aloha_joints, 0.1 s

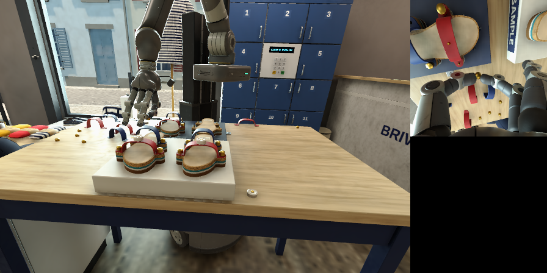R joints 77 32 -10 124 21 22 -56, 102 -469 83, 6 -12 -99, 49 -86 14, 7, tips 0 -17 158, 30 101 174, 0 13 160, -30 96 175. Torso joints 852. Base. Camera 757 -825 284, -65 67 -36, 71 70 3
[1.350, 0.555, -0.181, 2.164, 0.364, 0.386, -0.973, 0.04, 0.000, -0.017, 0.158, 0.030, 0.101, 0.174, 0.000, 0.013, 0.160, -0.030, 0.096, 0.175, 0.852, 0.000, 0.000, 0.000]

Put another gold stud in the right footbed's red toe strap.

[1.473, 0.500, -0.102, 2.234, 0.328, 0.378, -1.152, 0.00, 0.000, -0.010, 0.155, 0.030, 0.097, 0.175, 0.000, 0.003, 0.155, -0.030, 0.095, 0.176, 0.852, 0.000, 0.000, 0.001]
